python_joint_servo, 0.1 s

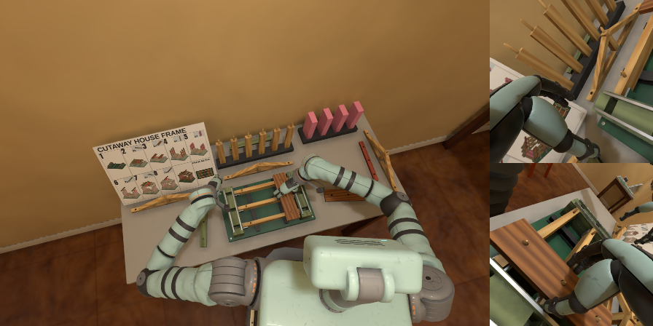R joints 65 20 -63 84 110 -79 -27, 396 80 86, -2 -2 -100, -42 91 -1, 53, tips 16 5 105, 18 72 105, 3 70 105. L joints -7 56 6 134 67 -88 55, 371 349 128, 0 0 -100, -100 5 0, 67, tips 12 0 105, 18 -79 105, 3 -79 105. Torso joints 252. Base. Camera 22 189 1175, 42 6 -91, 10 -100 -2
right.servo_j([1.132, 0.352, -1.099, 1.461, 1.925, -1.386, -0.468])
right.gripper.move(0.053)
right.move_thumb(0.016, 0.005, 0.105)
right.move_index(0.018, 0.072, 0.105)
right.move_middle(0.003, 0.070, 0.105)
left.servo_j([-0.118, 0.973, 0.105, 2.345, 1.173, -1.531, 0.961])
left.gripper.move(0.067)
left.move_thumb(0.012, 0.000, 0.105)
left.move_index(0.018, -0.079, 0.105)
left.move_middle(0.003, -0.079, 0.105)
torso.move(0.252)
base.move(0.000, 0.000, 0.000)

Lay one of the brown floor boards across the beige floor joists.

right.servo_j([1.160, 0.404, -1.085, 1.533, 1.948, -1.399, -0.407])
right.gripper.move(0.061)
right.move_thumb(0.016, 0.000, 0.105)
right.move_index(0.018, 0.073, 0.105)
right.move_middle(0.003, 0.072, 0.105)
left.move_thumb(0.012, 0.001, 0.105)
left.move_index(0.018, -0.079, 0.106)
